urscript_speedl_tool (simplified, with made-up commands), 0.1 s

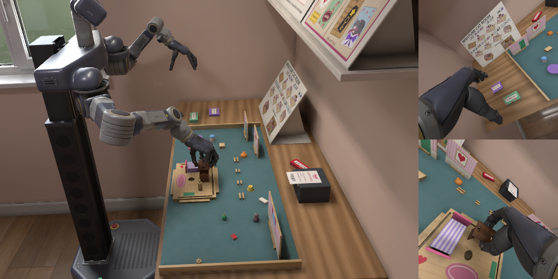R -56 801 1229, 0 100 0, 100 0 1, 40, tips 15 19 124, 23 74 126, 7 74 125, -10 42 57, -21 41 52. L -157 607 1801, 0 100 0, -100 0 -2, 96, tips 15 12 123, 21 -106 124, 4 -106 125, -13 -107 122, -28 -104 102. Base. Camera 1697, -2 49 87, 100 4 0

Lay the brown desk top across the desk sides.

right: speedl(in_tool([-0.013, -0.005, 0.008, 0.00, 0.00, 0.00]), a=5)
right: rq_move(187)
right: set_thumb([0.000, 0.000, 0.000])
right: set_index([0.000, 0.000, 0.000])
right: set_middle([0.000, 0.000, 0.000])
right: set_ring([0.000, 0.000, 0.000])
right: set_little([0.000, 0.000, 0.000])
left: speedl(in_tool([0.000, 0.000, 0.000, 0.00, 0.00, 0.00]), a=5)
left: rq_move(0)
left: set_thumb([0.000, 0.000, 0.000])
left: set_index([0.000, 0.000, 0.000])
left: set_middle([0.000, 0.000, 0.000])
left: set_ring([0.000, 0.000, 0.000])
left: set_little([0.000, 0.000, 0.000])
set_base([0.000, 0.000, 0.00])
